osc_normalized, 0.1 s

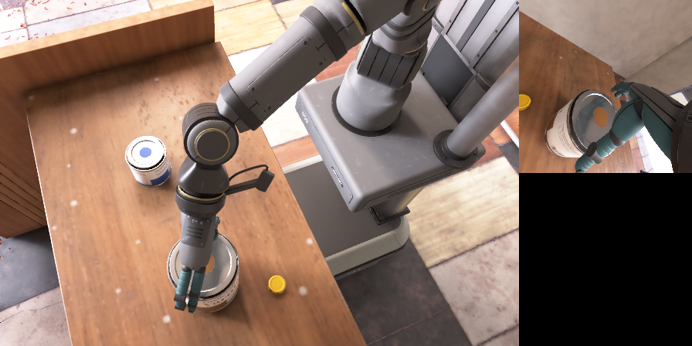R 490 219 123, 2 2 -100, 59 80 2, 81, tips 12 -27 93, 18 106 93, 4 105 96. Camera 498 385 735, -21 -40 -89, -92 38 5

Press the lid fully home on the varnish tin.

[0.001, 0.000, 0.028, 0.000, 0.000, 0.000, -1.00, 0.000, 0.000, 0.000, 0.000, 0.000, 0.000, 0.000, 0.000, 0.000]
